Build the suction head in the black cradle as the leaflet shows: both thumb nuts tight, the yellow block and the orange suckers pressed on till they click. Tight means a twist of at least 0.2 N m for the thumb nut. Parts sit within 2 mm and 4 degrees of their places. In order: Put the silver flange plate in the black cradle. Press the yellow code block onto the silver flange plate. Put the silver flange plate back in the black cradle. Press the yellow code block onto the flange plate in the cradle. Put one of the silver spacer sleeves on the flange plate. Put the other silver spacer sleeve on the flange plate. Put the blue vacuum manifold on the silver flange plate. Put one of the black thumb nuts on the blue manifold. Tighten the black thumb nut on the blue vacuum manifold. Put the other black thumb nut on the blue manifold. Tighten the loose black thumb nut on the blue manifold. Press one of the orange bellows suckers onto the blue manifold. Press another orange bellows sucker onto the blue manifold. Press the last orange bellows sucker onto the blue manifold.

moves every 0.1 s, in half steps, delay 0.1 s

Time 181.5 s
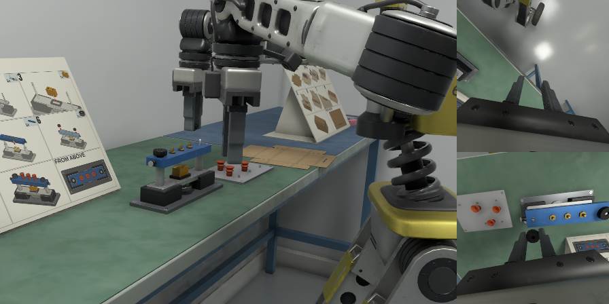C513 R486554528500600500467500406025e514512594 L505547433500600500517500401036e544508374

hold
R500502500
hold
hold
hold
R511508500
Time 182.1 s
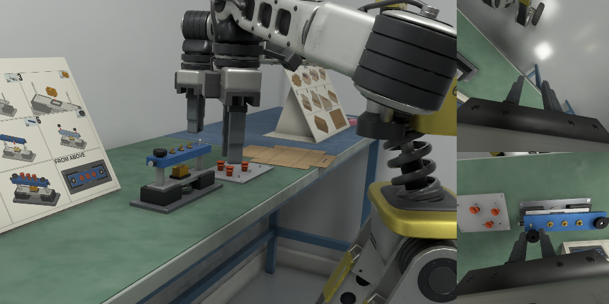C513 R487555527500600500470500405025e513512593 L505547433500600500517500401036e544508374

R521516498
R516518497
R504516498
R500516500
R500516500
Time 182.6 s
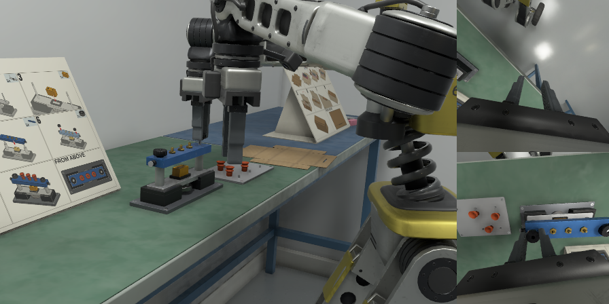C513 R490559526500600500470500405025e514514593 L505547433500600500517500401036e544508374

hold
hold
hold
R500504500500544500500
R500504500500590500500
R500504500500606500500
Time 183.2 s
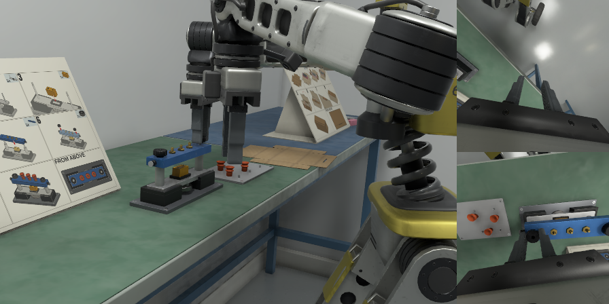C513 R490560526500600500458500409025e514515593 L505547433500600500517500401036e544508374

R500504500500608500500
R500504500500608500500
R500504500500608500500
R500502500500608500500
R500502500502608499500
